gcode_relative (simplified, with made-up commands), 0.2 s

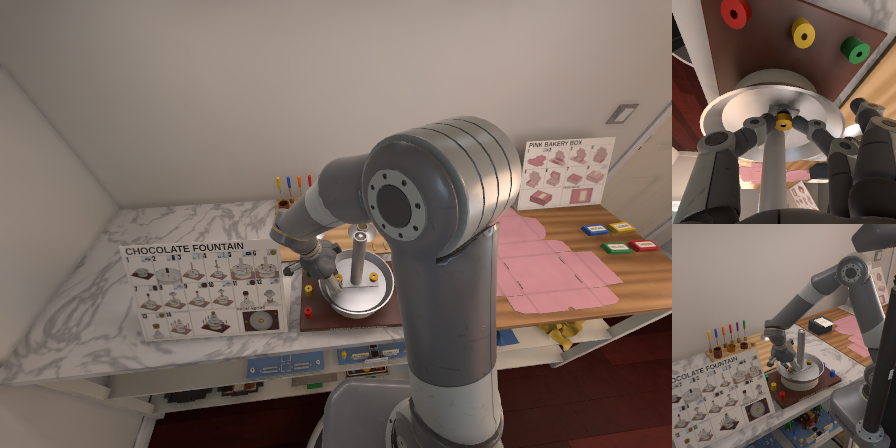R 449 181 114, 15 -34 -93, 95 31 4, 20, tips 0 -23 175, 30 95 176, 0 20 177, -30 101 175. Base. Camera 21 162 781, 70 3 -71, 4 -100 0

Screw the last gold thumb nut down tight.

G91 G1 X0.0 Y0.0 Z0.0 A0.0 B0.0 C0.0 S23.5
M100 (thumb) 0.0 -5.4 1.1
M100 (middle) 0.0 7.0 1.9
M100 (base) 0.2 0.0 -0.1
